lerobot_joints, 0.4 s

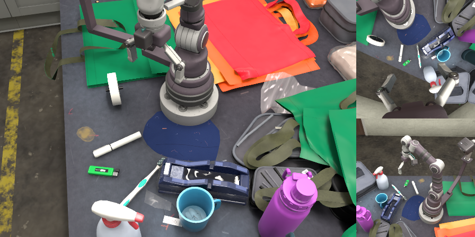R joints -6 1 5 73 -1 106 11, 200 36 327, 0 0 -100, 0 100 0, 92. Camera 562 309 777, -51 -32 -80, -53 85 0
{"j1.pos": -5.8, "j2.pos": 1.2, "j3.pos": 4.6, "j4.pos": 72.9, "j5.pos": -0.7, "j6.pos": 105.8, "j7.pos": 11.1, "grip.pos": 100}

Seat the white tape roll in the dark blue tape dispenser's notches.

{"j1.pos": -3.9, "j2.pos": -2.6, "j3.pos": 2.7, "j4.pos": 81.0, "j5.pos": 0.1, "j6.pos": 101.5, "j7.pos": 3.5, "grip.pos": 56}
